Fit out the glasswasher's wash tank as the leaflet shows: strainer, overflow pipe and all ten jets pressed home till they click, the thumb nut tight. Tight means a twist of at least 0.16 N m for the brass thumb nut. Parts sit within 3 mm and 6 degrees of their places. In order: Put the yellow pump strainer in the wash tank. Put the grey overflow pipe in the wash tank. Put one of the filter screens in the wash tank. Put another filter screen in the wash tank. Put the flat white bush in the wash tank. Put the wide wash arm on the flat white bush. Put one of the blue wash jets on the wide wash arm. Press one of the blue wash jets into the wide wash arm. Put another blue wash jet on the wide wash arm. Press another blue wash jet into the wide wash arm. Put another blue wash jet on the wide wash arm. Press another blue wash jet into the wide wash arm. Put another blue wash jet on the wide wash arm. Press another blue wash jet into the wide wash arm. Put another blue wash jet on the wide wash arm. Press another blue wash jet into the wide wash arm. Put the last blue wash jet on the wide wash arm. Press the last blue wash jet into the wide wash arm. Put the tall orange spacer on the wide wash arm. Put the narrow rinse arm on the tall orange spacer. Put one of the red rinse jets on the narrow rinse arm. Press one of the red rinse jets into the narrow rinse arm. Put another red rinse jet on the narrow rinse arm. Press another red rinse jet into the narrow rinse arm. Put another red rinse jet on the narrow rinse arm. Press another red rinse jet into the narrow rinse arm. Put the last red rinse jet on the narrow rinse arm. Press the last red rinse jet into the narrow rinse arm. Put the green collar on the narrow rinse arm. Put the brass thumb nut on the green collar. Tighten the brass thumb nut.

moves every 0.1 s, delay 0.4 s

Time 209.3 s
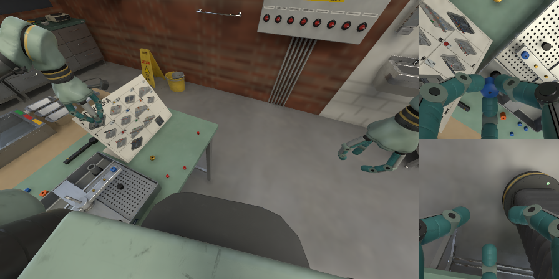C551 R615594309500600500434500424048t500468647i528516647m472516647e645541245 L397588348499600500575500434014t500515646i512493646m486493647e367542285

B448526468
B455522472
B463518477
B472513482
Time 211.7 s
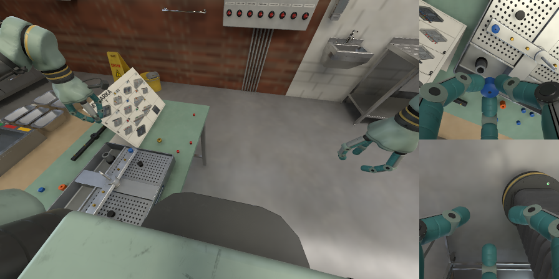C551 R615594309500600500434500424048t500468647i528516647m472516647e645541246 L398589347499600500577500436014t500515646i513493646m486493647e367542285

L509554482501472500500
L509555481501471500500
L509554482501472499500
L508551482500473499500
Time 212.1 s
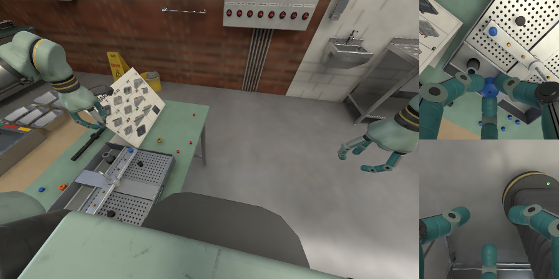C551 R615594309500600500435500424048t500468647i528516647m472516647e645541246 L399598344499600500588500452014t500515646i513493646m486493647e366547282

L507545484500476499500
L506538486500479500500
L505528489500484500500
L503520492501489500500
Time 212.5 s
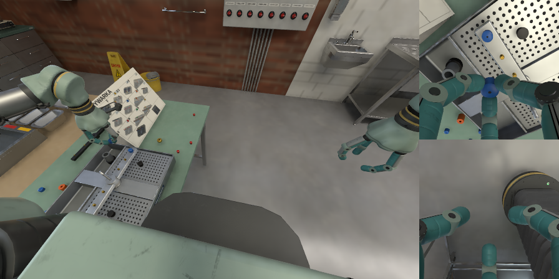C551 R615594309500600500435500424048t500468647i528516647m472516647e645541246 L402617339499600500599501483014t500515646i513493646m486493647e365551280

L502511495501493500500
hold
hold
Lt499488494i489508493m514510491
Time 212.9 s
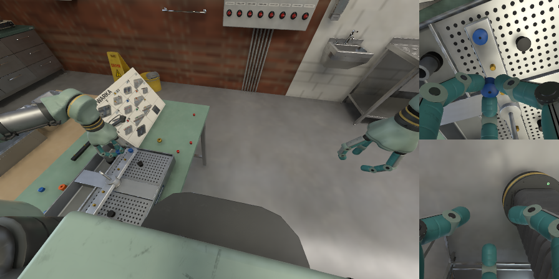C551 R615594309500600500434500424048t500468647i528516647m472516647e645541246 L404627335499600499600501501014t500515646i513493646m486493647e364553279

hold
hold
L500505499
L501511499499500499500
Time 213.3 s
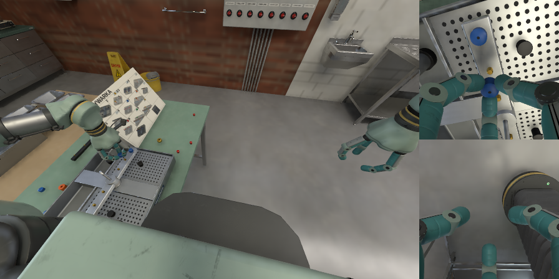C551 R615594309500600500435500424048t500468647i528516647m472516647e645541246 L404629335499600500600501506014t500515646i513493646m486493646e364553279

L501517500
L501519500
L500517500
L500514499
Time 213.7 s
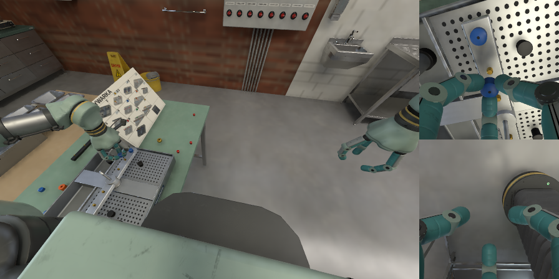C551 R615594309500600500435500424048t500468647i528516647m472516647e645541246 L404630335499600500600501506014t500515646i513493646m487493646e364553279

L500509499
L500506498
L500503499
hold
